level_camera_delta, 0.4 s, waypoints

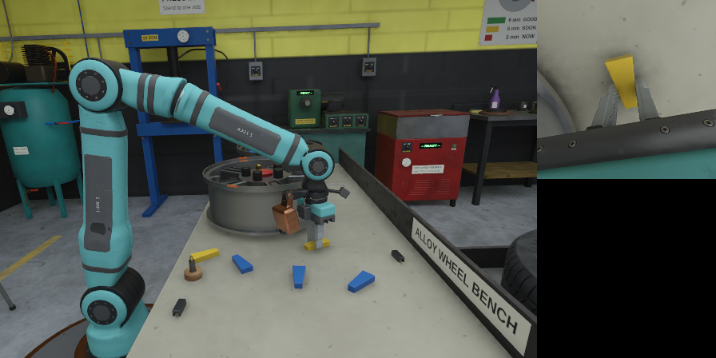R 114 414 787, -1 100 0, 47 0 -88, 24. Base. Camera 435, -1 28 96, 100 3 0

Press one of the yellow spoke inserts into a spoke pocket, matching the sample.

R490421513500489499476
